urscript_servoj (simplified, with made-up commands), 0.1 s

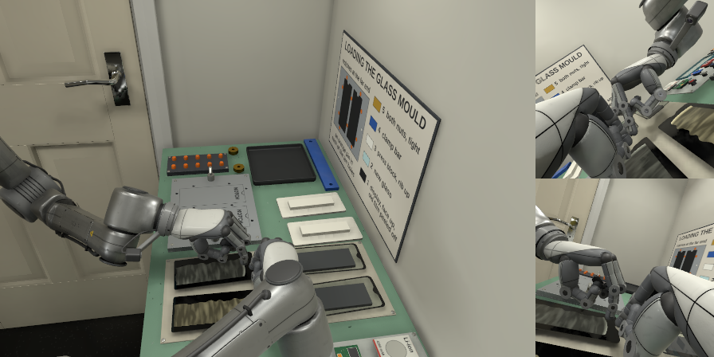R joints 47 25 -38 68 116 -61 -56, 652 21 26, -23 59 -77, 23 80 55, 0, tips 22 47 87, 19 51 134, 7 47 80, -11 44 72. L joints 10 13 -40 104 -33 -43 50, 626 44 22, 58 -14 -80, -78 18 -60, 0, tips 22 -47 87, 18 -56 133, 7 -47 81, -11 -44 72. Torso joints 723. Base. Camera 581 -498 611, 14 80 -58, 99 -15 2
right: servoj([0.8229, 0.4287, -0.6671, 1.1807, 2.0179, -1.0671, -0.9860])
right: rq_move(255)
right: set_thumb([0.022, 0.047, 0.087])
right: set_index([0.019, 0.051, 0.134])
right: set_middle([0.007, 0.047, 0.080])
right: set_ring([-0.011, 0.044, 0.072])
left: servoj([0.1789, 0.2239, -0.7028, 1.8176, -0.5716, -0.7581, 0.8800])
left: rq_move(255)
left: set_thumb([0.022, -0.047, 0.087])
left: set_index([0.018, -0.056, 0.133])
left: set_middle([0.007, -0.047, 0.081])
left: set_ring([-0.011, -0.044, 0.072])
set_torso([0.723])
set_base([0.000, 0.000, 0.0000])

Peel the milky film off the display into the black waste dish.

right: set_thumb([0.023, 0.048, 0.087])
right: set_index([0.019, 0.052, 0.134])
right: set_ring([-0.011, 0.043, 0.072])
left: servoj([0.1664, 0.2124, -0.6962, 1.7861, -0.5965, -0.7235, 0.8937])
left: set_index([0.017, -0.057, 0.134])
left: set_ring([-0.011, -0.043, 0.072])
set_base([0.000, 0.000, -0.0001])
